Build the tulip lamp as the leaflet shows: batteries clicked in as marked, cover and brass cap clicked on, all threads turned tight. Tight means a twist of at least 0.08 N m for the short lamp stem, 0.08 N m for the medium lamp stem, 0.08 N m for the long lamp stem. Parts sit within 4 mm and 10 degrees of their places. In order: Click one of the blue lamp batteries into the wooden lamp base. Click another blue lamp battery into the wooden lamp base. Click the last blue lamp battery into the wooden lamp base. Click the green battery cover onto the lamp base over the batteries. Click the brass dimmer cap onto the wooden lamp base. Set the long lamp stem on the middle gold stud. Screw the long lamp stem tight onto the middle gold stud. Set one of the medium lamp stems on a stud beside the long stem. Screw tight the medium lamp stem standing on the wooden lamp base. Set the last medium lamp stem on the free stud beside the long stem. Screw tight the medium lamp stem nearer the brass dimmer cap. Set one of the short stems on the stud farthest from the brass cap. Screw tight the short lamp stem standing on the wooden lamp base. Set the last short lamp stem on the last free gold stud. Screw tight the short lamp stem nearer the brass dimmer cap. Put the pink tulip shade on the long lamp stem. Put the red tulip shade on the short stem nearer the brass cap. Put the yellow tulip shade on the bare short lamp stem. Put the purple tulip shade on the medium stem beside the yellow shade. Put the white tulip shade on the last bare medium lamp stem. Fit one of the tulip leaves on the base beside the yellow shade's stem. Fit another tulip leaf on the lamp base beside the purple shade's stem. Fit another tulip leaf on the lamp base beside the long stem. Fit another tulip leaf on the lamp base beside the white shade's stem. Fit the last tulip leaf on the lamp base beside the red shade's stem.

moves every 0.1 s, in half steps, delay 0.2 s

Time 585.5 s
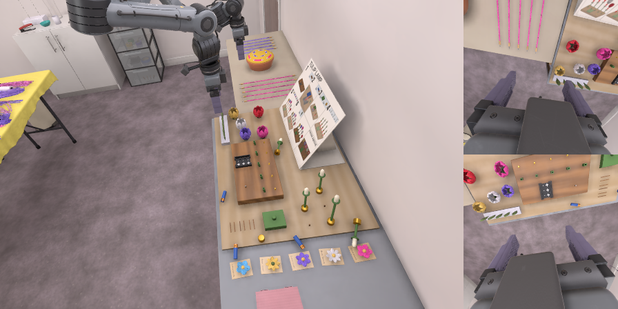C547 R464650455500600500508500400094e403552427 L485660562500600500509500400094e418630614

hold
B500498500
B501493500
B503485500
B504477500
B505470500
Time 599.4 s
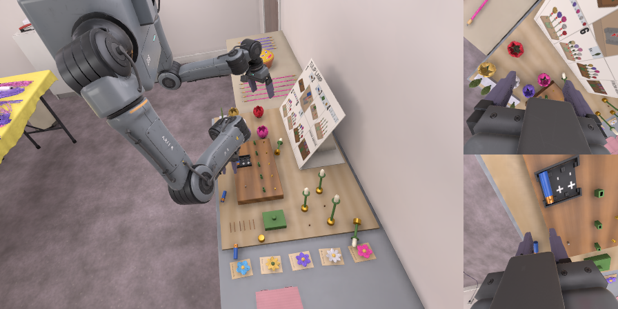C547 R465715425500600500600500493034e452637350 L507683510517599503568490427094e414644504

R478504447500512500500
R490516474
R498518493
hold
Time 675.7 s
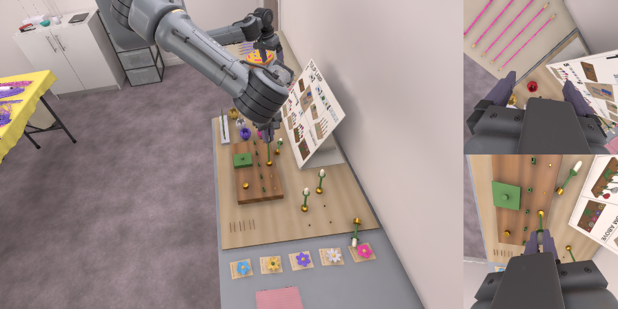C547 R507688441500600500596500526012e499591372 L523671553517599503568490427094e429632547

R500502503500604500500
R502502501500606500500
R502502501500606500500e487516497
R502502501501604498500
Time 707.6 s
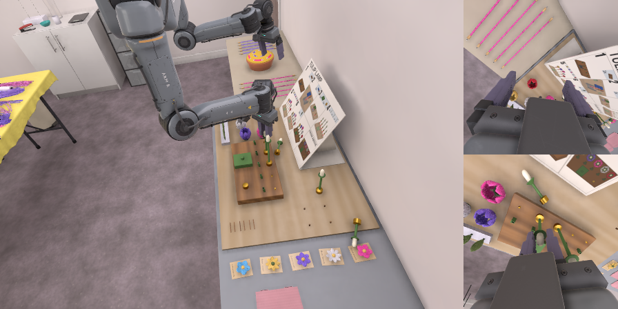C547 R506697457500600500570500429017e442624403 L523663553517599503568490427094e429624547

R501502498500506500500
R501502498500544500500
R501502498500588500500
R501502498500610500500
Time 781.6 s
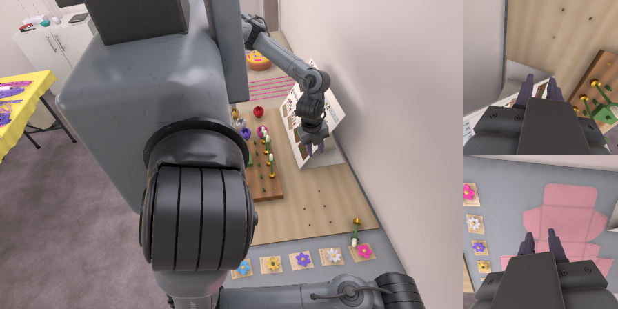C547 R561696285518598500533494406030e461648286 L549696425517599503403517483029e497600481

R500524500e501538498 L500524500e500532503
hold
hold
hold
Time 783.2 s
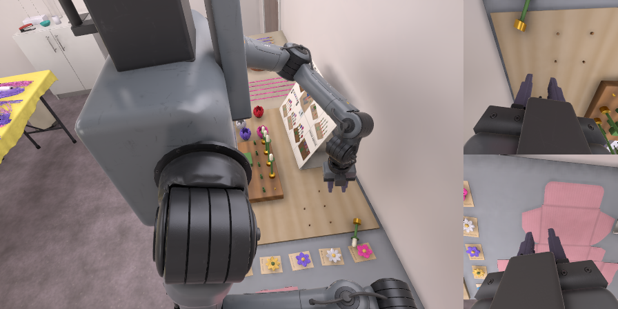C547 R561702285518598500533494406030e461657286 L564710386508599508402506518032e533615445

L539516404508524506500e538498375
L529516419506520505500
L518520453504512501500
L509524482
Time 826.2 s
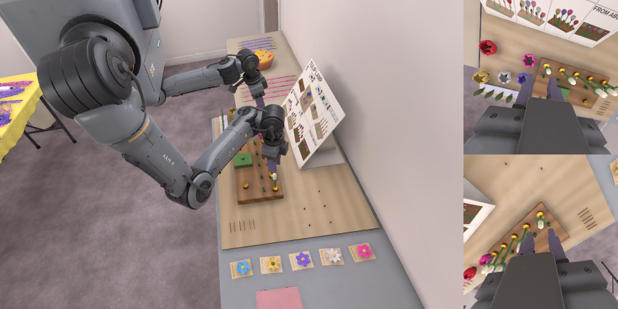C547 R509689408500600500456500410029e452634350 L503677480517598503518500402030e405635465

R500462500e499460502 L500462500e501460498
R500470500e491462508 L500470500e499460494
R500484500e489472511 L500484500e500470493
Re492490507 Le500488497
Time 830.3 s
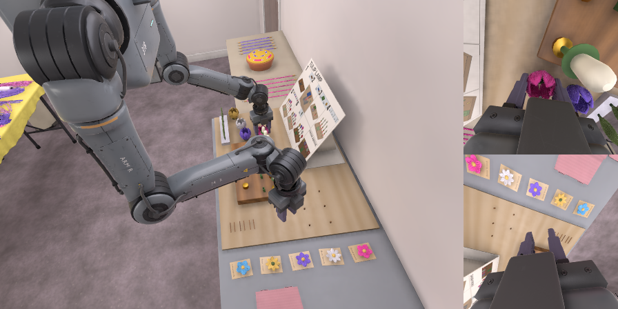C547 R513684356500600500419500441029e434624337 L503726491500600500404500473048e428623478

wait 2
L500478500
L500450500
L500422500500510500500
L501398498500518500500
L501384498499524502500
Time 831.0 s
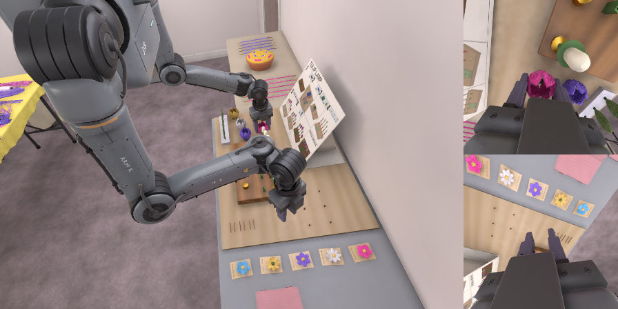C547 R513684356500600500419500441029e434624337 L503718491500600500403500474048e425623477

L501380498499526502500
L499378494500526500500
L499382484500528500500e515500415
R500500500 L503400454499532502500e514496423
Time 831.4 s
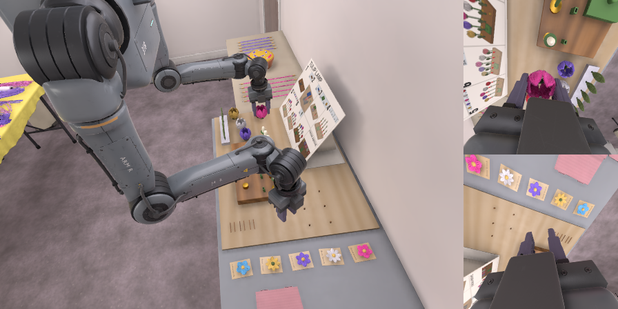C547 R513684356500600500419500441029e434624337 L503692491501600500400501492048e420624469

L507422419499534502500e508494438
L509456393502532501500e495494464
L509484381502528501500e488498486
L508496378499526502500e491500495
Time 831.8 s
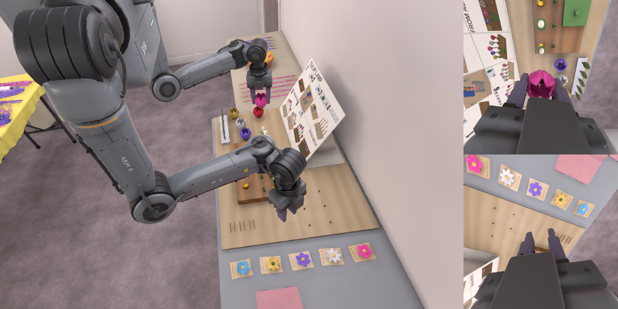C547 R513684356500600500419500441029e434624337 L504672478501600500401501516048e422623453

L510500376497526500500
L508502388499524502500
L506502406500520500500
L505512441498512499500
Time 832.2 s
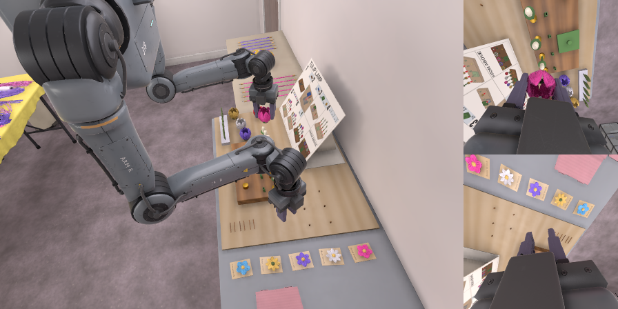C547 R513684356500600500419500441029e434624337 L506671452500600500407500536048e420623452

L502520474
L500516493
hold
hold
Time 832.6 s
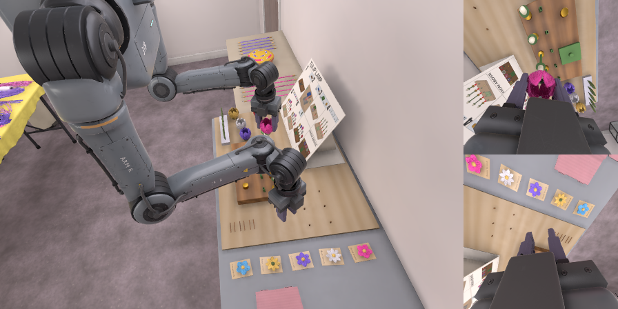C547 R513684356500600500419500441029e434624337 L507674441500600500409500542048e422624455

hold
L500510497500502500500
L498518496
L500520497
L500522500
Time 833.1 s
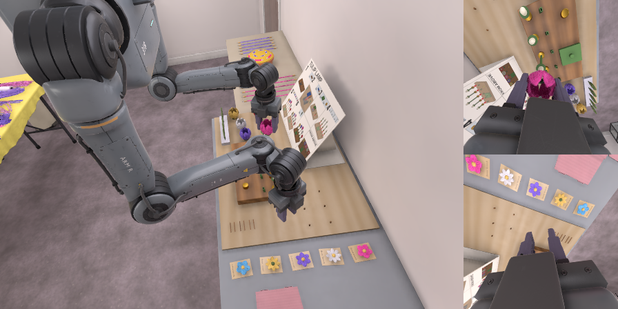C547 R513684356500600500419500441029e434624337 L507676440500600500410500543048e422624456

L500522500
L500520500
L501518498
L500516500
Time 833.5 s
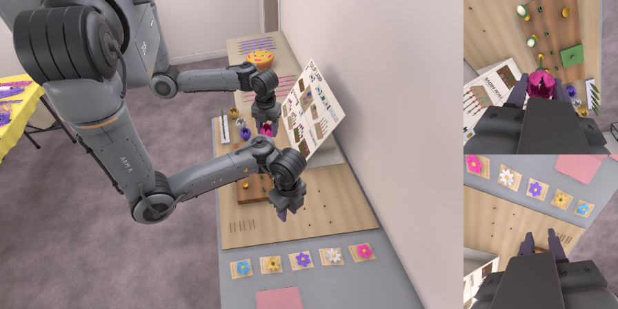C547 R513684356500600500419500441029e434624337 L506680440500600500410500543048e422624459

L500510500
hold
hold
L500502500500500500513
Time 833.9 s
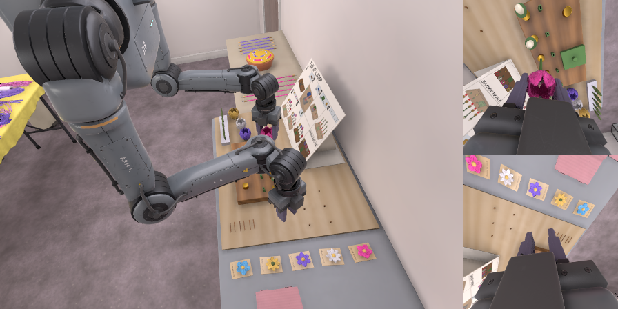C547 R513684356500600500419500441029e434624337 L506683440500600500410500543048e423624462

hold
hold
hold
hold
hold
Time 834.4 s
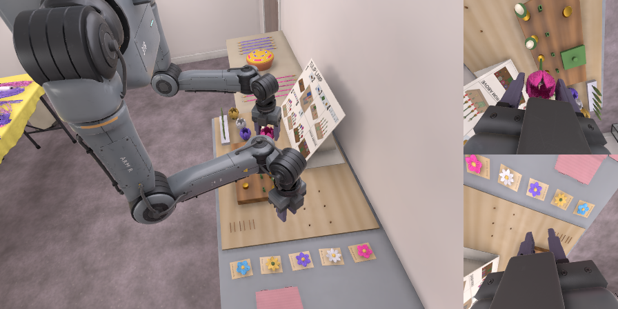C547 R513684356500600500419500441029e434624337 L506684440500600500410500543061e423624462

R502500491500502500500 L500488500
R502500474500508500500 L500468500
R503500457500514500500 L504454511500498500500
R504500442500518500500 L508450532500492500500
R506500446500518500500 L516460561500482500500
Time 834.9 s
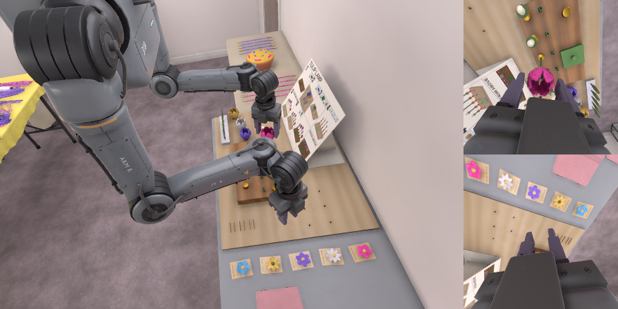C547 R514684352500600500417500445029e434624337 L507679441500600500410500543061e422624459

R503500460500512500500 L524482590502472501500
R503500477498506499500 L528496608502468501510
L529500613500468500500
L524504612500466500500
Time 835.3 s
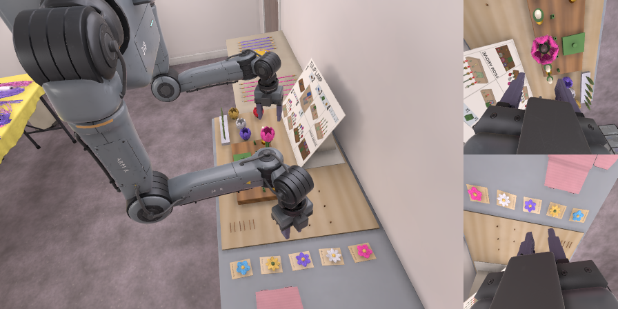C547 R515684341500600500411500455029e433624337 L512672459500600500403500525061e426623454

L520512611500464500500
L510524611501464498500
L498536607503466500500
L483550601502466501500
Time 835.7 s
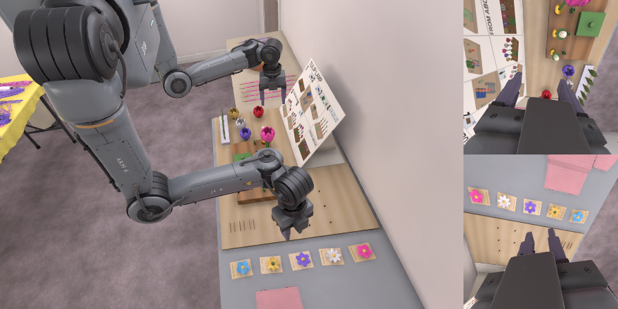C547 R515684341500600500411500455029e433624337 L516674481500600499400500501071e431624457

L475560592500466500500
L468568587501466498500
L465570584501466498500
L465568584500468500500
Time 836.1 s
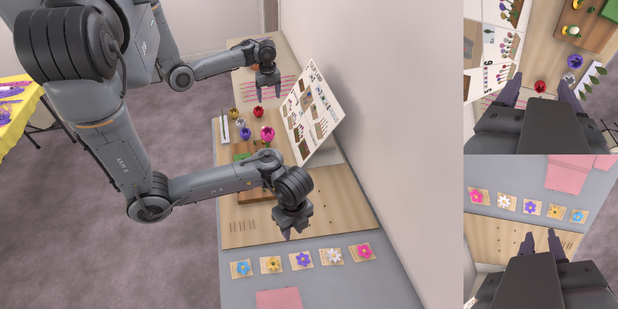C547 R515684341500600500411500455029e433624337 L512686503500600499403499475071e432624467

L465568584500468500500
L467562578503470500500
L473554565503474500500
L481544544500482500500
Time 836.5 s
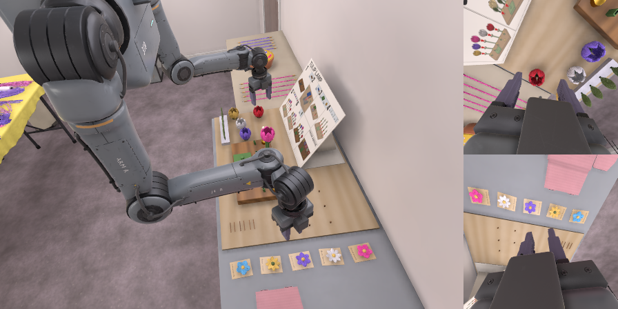C547 R515684341500600500411500455029e433624337 L504702522500600499413499451071e430623477

L491534521500492500500
L498522506
hold
L500500500
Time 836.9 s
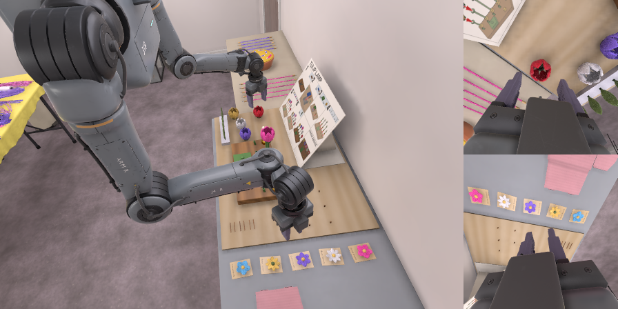C547 R515684341500600500411500455029e433624337 L500711530500600500419499442071e432621485

L500500500
hold
L501512498
L501532498500504500500
L501546498
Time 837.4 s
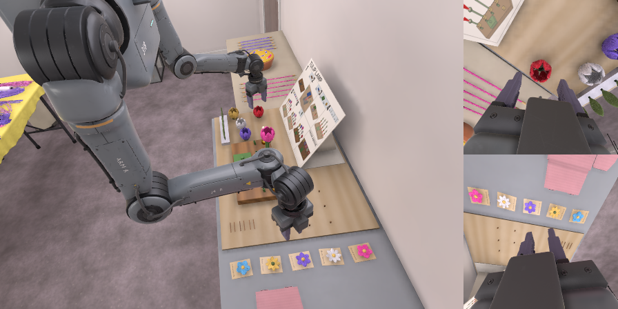C547 R515684341500600500411500455029e433624337 L500711530500600500418500442071e432621485

L503552500
L500548500
L500534500
L499520502
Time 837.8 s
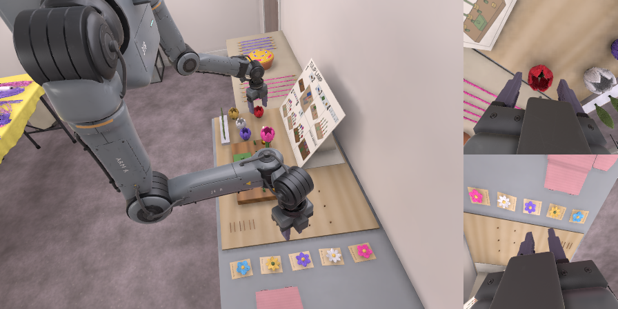C547 R515684341500600500411500455029e433624337 L501721530499600500417499444071e436620488

hold
hold
L501500498500500500475
hold
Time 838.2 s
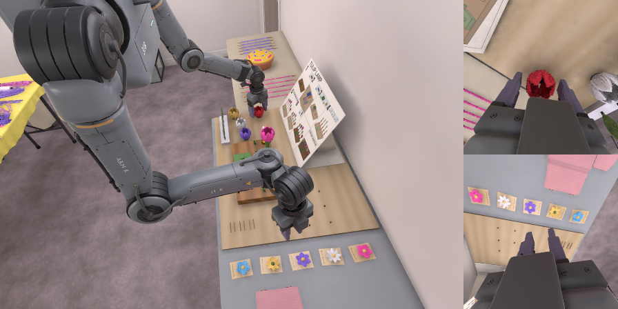C547 R515684341500600500411500455029e433624337 L501726530500600500417500444071e440619490

hold
hold
hold
hold
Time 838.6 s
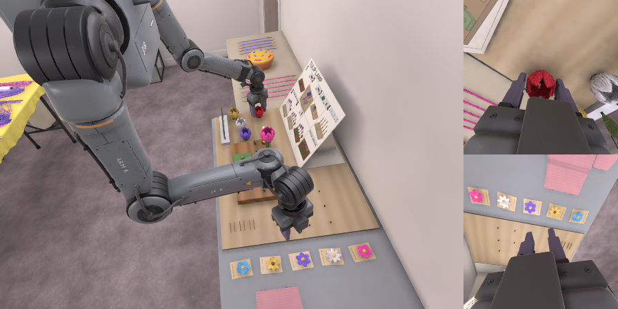C547 R515684341500600500411500455029e433624337 L501726530500600500417500444050e440619490

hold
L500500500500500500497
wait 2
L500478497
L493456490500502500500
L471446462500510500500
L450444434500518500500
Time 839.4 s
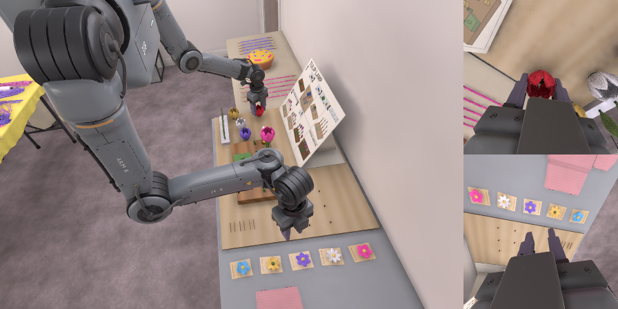C547 R515684341500600500411500455029e434624337 L500721529500600500417500444048e435620488

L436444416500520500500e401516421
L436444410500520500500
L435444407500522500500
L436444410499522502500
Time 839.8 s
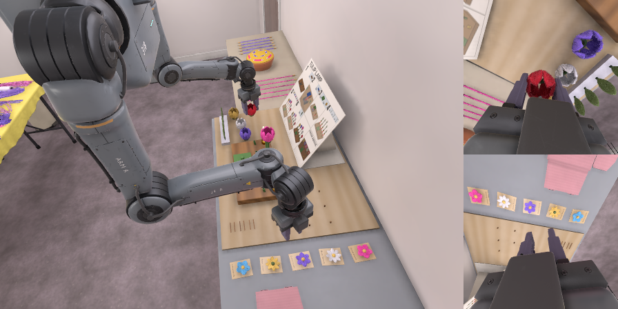C547 R514684341500600500411500455029e434624337 L490710514500600500411500455049e419623477

L434444409497522500508
L437444408498524499507
L434444409500524500500
L437444408499522502500
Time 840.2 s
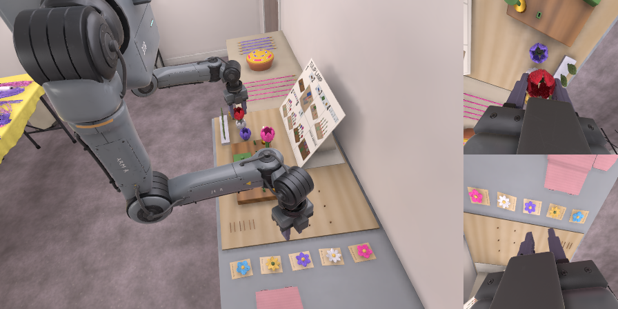C547 R515684341500600500411500455029e434624337 L476697494501600500404501470048e400621461

L442446405499522502500
L455450397500524500500
L487464392500526500500
L521480387497528500500
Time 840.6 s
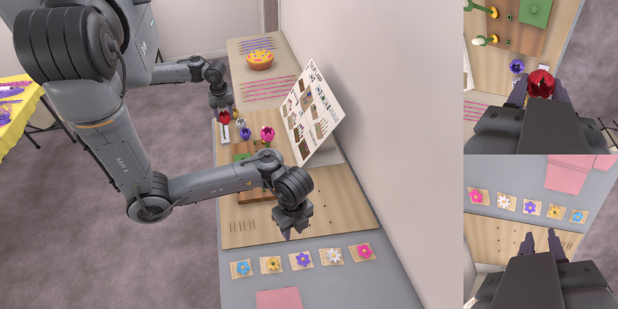C547 R515684341500600500411500455029e434624337 L463685473500600501401500487048e381612456

L553496392497526500500
L573510399499524502500
L584516408499522502500
L586516408498522499500
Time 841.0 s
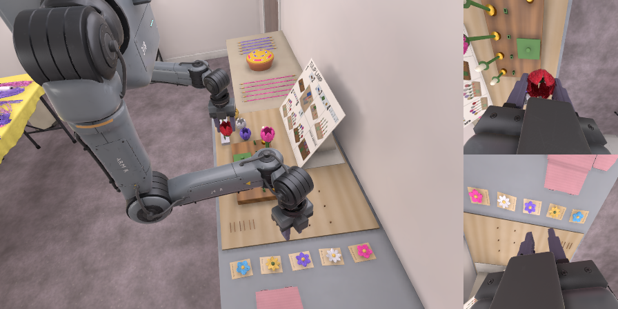C547 R514684341500600500411500455029e433624337 L469681450500600500400500507048e382613472

L584514408498522499500
L584514411500522500500
L585514409500522500500
L583514412500522500500
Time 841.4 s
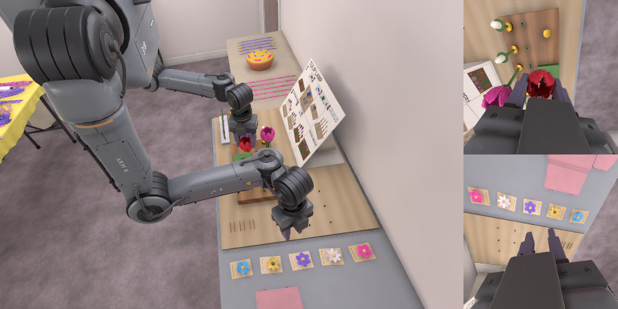C547 R514684341500600500411500455029e433624337 L488685430500600500403500524048e406622470

L574514421498520499500
L564512433498516499500
L539518459498510499500
L516522482
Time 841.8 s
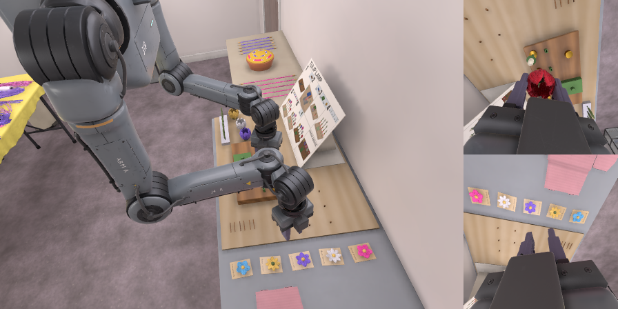C547 R515684341500600500411500455029e433624337 L507688410500600500409500541048e435623460

L502516497
L500506500500500500500
hold
hold
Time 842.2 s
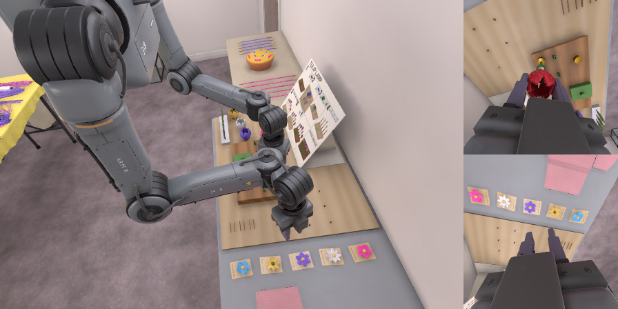C547 R515684341500600500411500455029e433624337 L509692407500600500409500542048e439622459

L500508500
L500520500
L500522500
L499522502
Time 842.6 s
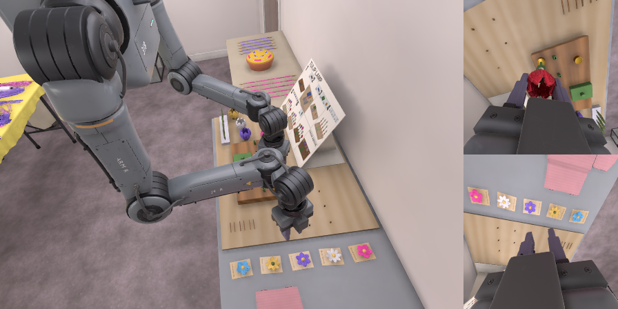C547 R515684341500600500411500455029e433624337 L509694407500600500409500542048e440622460

L500522500
L500520500
L500518500
L500516500
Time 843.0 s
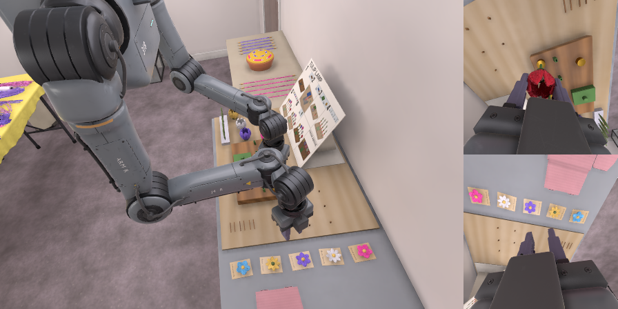C547 R515684341500600500411500455029e433624337 L509698407500600500409500542048e442622461

L501510498
hold
hold
L500506500498500499514
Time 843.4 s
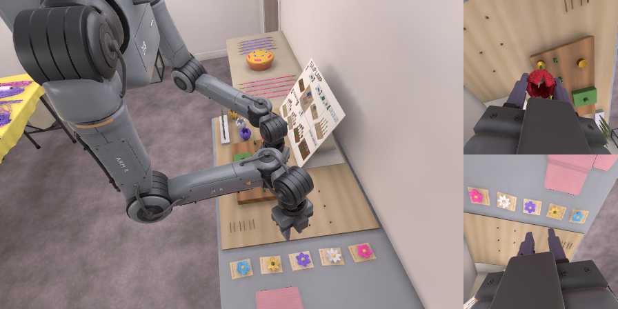C547 R514684341500600500411500455029e433624337 L509700407500600501409500542048e443622461

hold
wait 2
L500504500
hold
L498496499
